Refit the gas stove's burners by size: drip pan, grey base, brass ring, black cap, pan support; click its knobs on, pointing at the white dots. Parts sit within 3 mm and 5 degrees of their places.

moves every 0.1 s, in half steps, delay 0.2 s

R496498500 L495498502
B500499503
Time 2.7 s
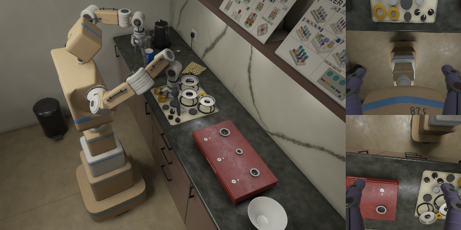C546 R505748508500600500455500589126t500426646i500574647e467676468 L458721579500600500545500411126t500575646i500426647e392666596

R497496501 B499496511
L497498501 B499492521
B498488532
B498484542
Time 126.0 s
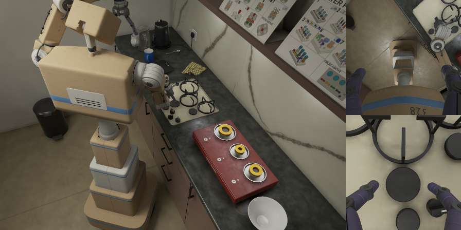C546 R512824598538591515537500407084t500450646i500550647e487757527 L434685591500600500597500476126t500575646i500426647e377630553

R498520499
R498508499
hold
hold
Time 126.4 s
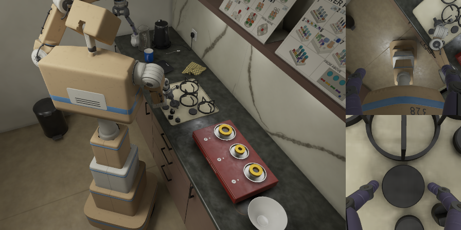C546 R511829599538591515537500407084t500450646i500550647e485756528 L434685591500600500597500476126t500575646i500426647e377630553

Rt500507500i500495500
hold
Ri500495500
Rt500502500i500495500
Rt500496500i500495500
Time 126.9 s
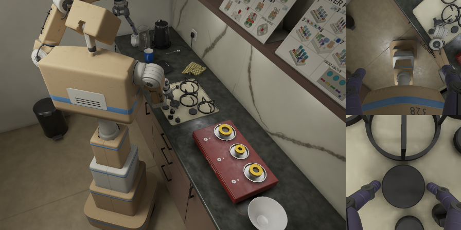C546 R511829599538591515537500407075t500455646i500546647e485756527 L434685591500600500597500476126t500575646i500426647e377630553

Ri500495500
Rt500501500i500494500
Rt500510500i500486499
Rt500517499i500478497
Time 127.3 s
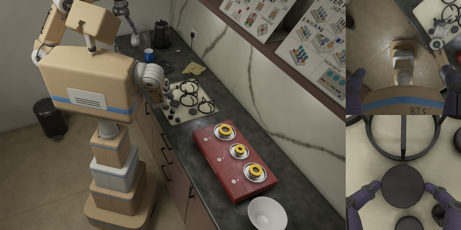C546 R511829598538591515537500407073t500453646i500542647e485756527 L434685591500600500597500476126t500575646i500426647e377630553

Rt500516499i500478496
Rt500518498i500475495
Ri500474495
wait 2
R498484499
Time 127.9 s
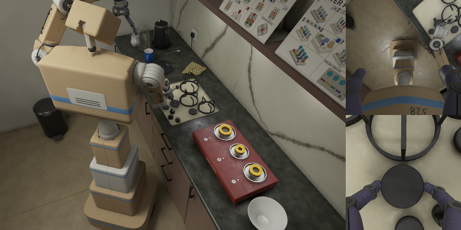C546 R511829599538591515537500407068t500456646i500540647e485756527 L434685591500600500597500476126t500575646i500426647e377630553

R499468497
R499442497e528500493
R503420495e545496495
R520410487e561490494
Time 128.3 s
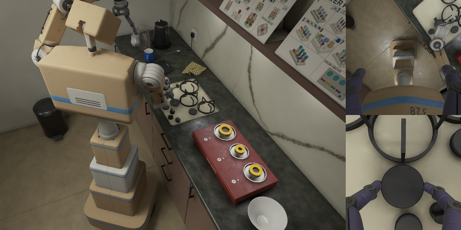C546 R512823598538591515537500407068t500456646i500540647e488757526 L434685592500600500597500476126t500575646i500426647e377630553

R537410478
R559426466500500500500
R576442454500498500500
R586458446
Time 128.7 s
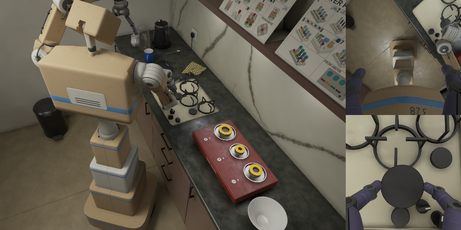C546 R520806594537591516538501407068t500456646i500540647e503754522 L434685591500600500597500476126t500575646i500426647e377630553

R590470443
R587480440499498497500
R583484438
R581484435501498498500
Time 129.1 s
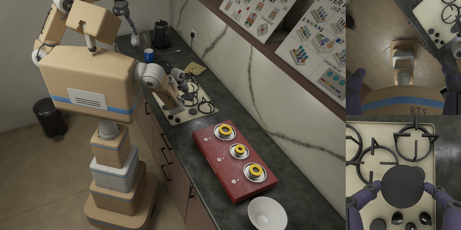C546 R539800582537592516539501408068t500456646i500540647e509755511 L434685591500600500597500476126t500575646i500426647e377630553

R581484430500498500500
R576486426498498499500
R572486420499496497500
R568486415
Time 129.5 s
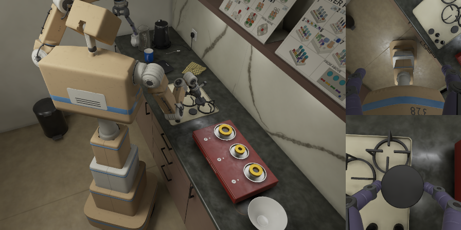C546 R557797567536592517541501409068t500456646i500540647e505758503 L434685591500600500597500476126t500575646i500426647e377630553

R564484413499498497500
R559484411498498499500
R553484410498498499500
R552486407499498497500
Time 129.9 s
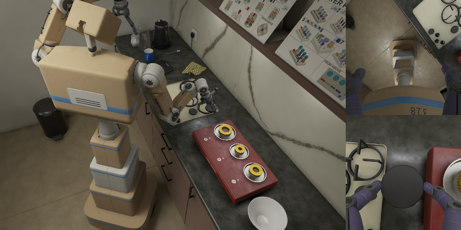C546 R572795548536592518544501410068t500456646i500540647e499760503 L434685591500600500597500476126t500575646i500426647e377630553

R547488407499498497500
R544494404498498499500
R539502410
R531512426500498500500
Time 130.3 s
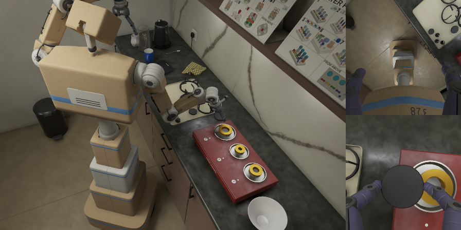C546 R583794528536591519546500411068t500456646i500540647e500760507 L434685591500600500597500476126t500575646i500426647e377630553

R520520445
R510522469
R503516488
R499506497498500499500
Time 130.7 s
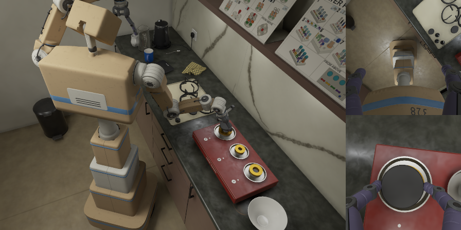C546 R588798515536591520547501412068t500456646i500540647e503758511 L434685591500600500597500476126t500575646i500426647e377630553

hold
R496496498
hold
hold
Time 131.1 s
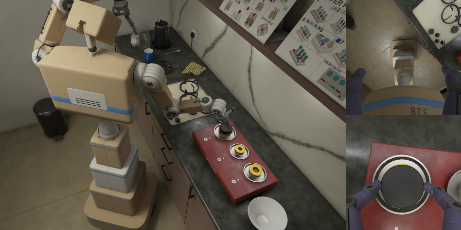C546 R589800515536592519547500412068t500456646i500540647e502758512 L434685591500600500597500476126t500575646i500426647e377630553

R497498501
R497500501
R497502501
R496504498
R496504498
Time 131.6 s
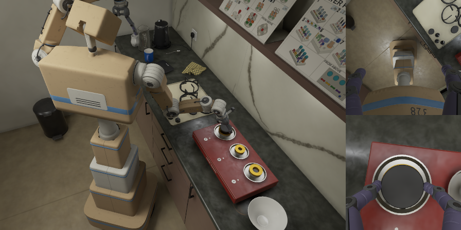C546 R589801515536591519547500412068t500456646i500540647e502758512 L434685591500600500597500476126t500575646i500426647e377630553

R496504498t500513499i500481497
Rt500504500i500493500
Rt500499500i500501500
Rt500497500i500503500
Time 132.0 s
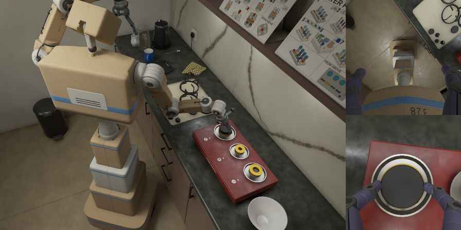C546 R589803515536592519547500412068t500456646i500540647e502758513 L434685591500600500597500476126t500575646i500426647e377630553

R496496498t500495500i500505500
Rt500493500i500508500
Rt500497500i500506500
hold
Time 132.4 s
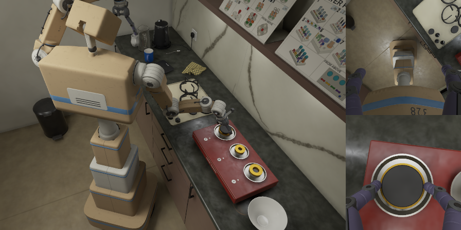C546 R589803515536591519547500412076t500452646i500544647e502758513 L434685591500600500597500476126t500575646i500426647e377630553

hold
Rt500501500
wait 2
R496484500
R494470504t500506500i500495500
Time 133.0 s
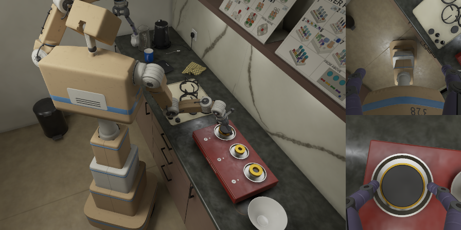C546 R589803515536591519547500412082t500450646i500549647e502758513 L434685591500600500597500476126t500575646i500426647e377630553

R481458515501502498500t500501500i500498500
R466456534502504496500t500506500i500490500
R446468556502504496500t500507500i500496500
R434486572502504496500t500508500i500496500
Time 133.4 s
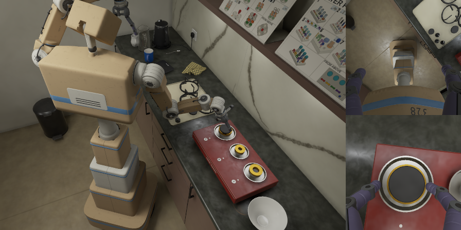C546 R585795520537591518545500411076t500453646i500546647e499760509 L434685591500600500597500476126t500575646i500426647e377630553

R426502580504502497500t500497500
R425512577504502495500t500503499i500487498
R423518576504502495500t500502500i500496500
R422518573504500495500t500508499i500494499
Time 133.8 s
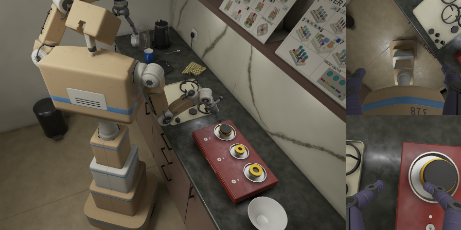C546 R570796536541590518543499410067t500457646i500540647e490763498 L434685591500600500597500476126t500575646i500426647e377630553

R419518574504500495500t500502500i500503500
R418520573504500495500i500502500
R415520570504498497500e578478478
R411518568504498497500e592470507
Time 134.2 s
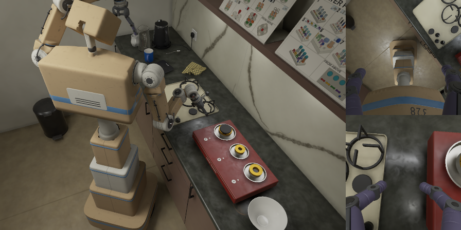C546 R553801552544587520542500409057t500463646i500537646e496761487 L434685591500600500597500476126t500575646i500426647e377630553

R409518565504496497500
R407518564502496496500
R407518559502496496500
R407516555504498497500
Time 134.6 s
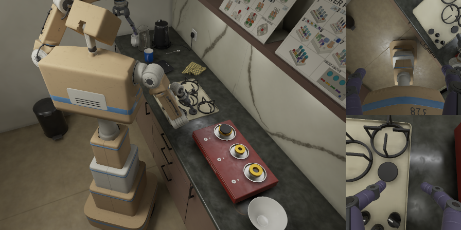C546 R534807566546586522544500410059t500462646i500537646e516754495 L434685591500600500597500476126t500575646i500426647e377630553

R405514554504498497500
R404514551502496496500
R405518549502496496500
R410520543504498497500
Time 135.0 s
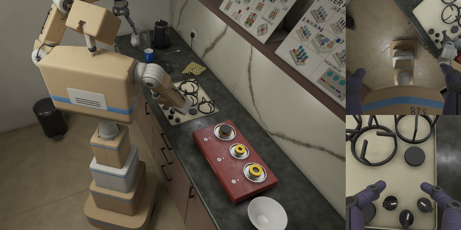C546 R514812578549584524545499411059t500462646i500537646e515751516 L434685591500600500597500476126t500575646i500426647e377630553

R423520536504498497500
R438518528
R459516516501498498500
R479510507
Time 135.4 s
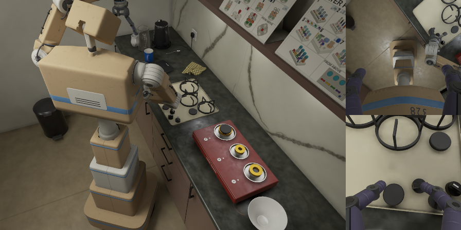C546 R497817587551582526546500411059t500462646i500537646e501754525 L434685591500600500597500476126t500575646i500426647e377630553

R490504502
hold
hold
hold
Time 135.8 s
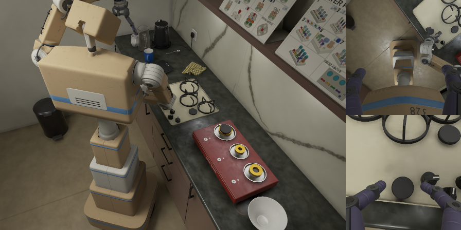C546 R495819588551582527547500412059t500462646i500537646e497755525 L434685591500600500597500476126t500575646i500426647e377630553

R498506499
R498518499
R498532499
R498540499
R497532496
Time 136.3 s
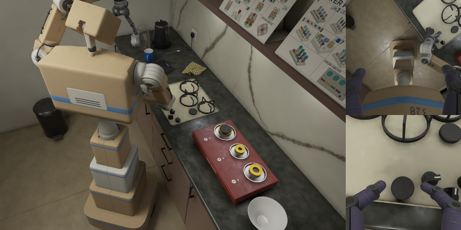C546 R495823588551582527547500412059t500462646i500537646e493757522 L434685591500600500597500476126t500575646i500426647e377630553

R497520496
R498508499501500503500
hold
hold
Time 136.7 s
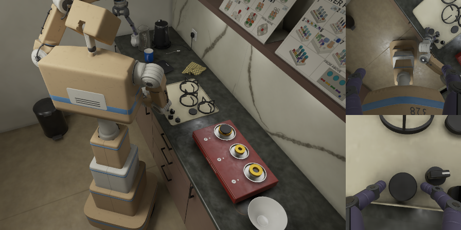C546 R495829588551582527547500412059t500462646i500537646e489759520 L434685591500600500597500476126t500575646i500426647e377630553

Rt500505500i500495500
hold
hold
Rt500505500i500495500
